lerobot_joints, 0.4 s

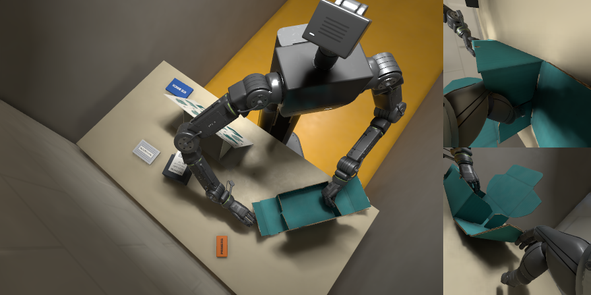R joints 18 64 -70 84 29 30 22, 422 -284 47, 38 37 -85, 62 58 53, 56, tips 12 5 105, 18 73 105, 4 74 105, -11 74 102, -23 76 91. L joints 3 36 -51 103 0 -27 -39, 425 101 31, 75 16 -64, -9 99 15, 0, tips 14 -34 104, 18 -45 106, 6 -43 105, -10 -40 102, -22 -38 92. Torso joints 839. Base. Camera 524 -354 1264, -35 0 -94, 15 99 -6
{"right_j1.pos": 18.1, "right_j2.pos": 64.2, "right_j3.pos": -70.5, "right_j4.pos": 83.6, "right_j5.pos": 29.0, "right_j6.pos": 30.1, "right_j7.pos": 22.2, "right_grip.pos": 69, "right_thumb_x.pos": 12.5, "right_thumb_y.pos": 4.9, "right_thumb_z.pos": 104.6, "right_index_x.pos": 18.1, "right_index_y.pos": 73.3, "right_index_z.pos": 104.7, "right_middle_x.pos": 3.8, "right_middle_y.pos": 73.7, "right_middle_z.pos": 105.5, "right_ring_x.pos": -10.7, "right_ring_y.pos": 73.7, "right_ring_z.pos": 102.1, "right_little_x.pos": -23.3, "right_little_y.pos": 76.0, "right_little_z.pos": 91.3, "left_j1.pos": 3.2, "left_j2.pos": 36.0, "left_j3.pos": -50.6, "left_j4.pos": 103.2, "left_j5.pos": 0.0, "left_j6.pos": -27.1, "left_j7.pos": -39.1, "left_grip.pos": 0, "left_thumb_x.pos": 13.8, "left_thumb_y.pos": -34.2, "left_thumb_z.pos": 104.1, "left_index_x.pos": 18.3, "left_index_y.pos": -44.5, "left_index_z.pos": 105.9, "left_middle_x.pos": 5.7, "left_middle_y.pos": -42.7, "left_middle_z.pos": 104.7, "left_ring_x.pos": -10.3, "left_ring_y.pos": -40.0, "left_ring_z.pos": 101.5, "left_little_x.pos": -22.4, "left_little_y.pos": -38.3, "left_little_z.pos": 91.5, "t1.pos": 839.5, "forward.pos": 0.0, "left.pos": 0.0, "turn_left.pos": 0.0}

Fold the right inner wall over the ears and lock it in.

{"right_j1.pos": 28.3, "right_j2.pos": 56.6, "right_j3.pos": -78.8, "right_j4.pos": 69.7, "right_j5.pos": 14.1, "right_j6.pos": 52.7, "right_j7.pos": 32.9, "right_grip.pos": 70, "right_thumb_x.pos": 12.6, "right_thumb_y.pos": 4.8, "right_thumb_z.pos": 104.6, "right_index_x.pos": 17.9, "right_index_y.pos": 73.3, "right_index_z.pos": 105.7, "right_middle_x.pos": 3.8, "right_middle_y.pos": 73.8, "right_middle_z.pos": 105.5, "right_ring_x.pos": -10.7, "right_ring_y.pos": 73.9, "right_ring_z.pos": 102.1, "right_little_x.pos": -23.3, "right_little_y.pos": 76.1, "right_little_z.pos": 91.3, "left_j1.pos": 1.2, "left_j2.pos": 34.9, "left_j3.pos": -49.0, "left_j4.pos": 101.6, "left_j5.pos": -3.5, "left_j6.pos": -24.3, "left_j7.pos": -38.9, "left_grip.pos": 0, "left_thumb_x.pos": 16.8, "left_thumb_y.pos": -61.8, "left_thumb_z.pos": 89.6, "left_index_x.pos": 16.3, "left_index_y.pos": -27.2, "left_index_z.pos": 98.0, "left_middle_x.pos": 4.0, "left_middle_y.pos": -36.2, "left_middle_z.pos": 100.7, "left_ring_x.pos": -9.7, "left_ring_y.pos": -37.7, "left_ring_z.pos": 100.1, "left_little_x.pos": -22.3, "left_little_y.pos": -38.5, "left_little_z.pos": 91.4, "t1.pos": 838.8, "forward.pos": 0.0, "left.pos": 0.0, "turn_left.pos": 0.0}
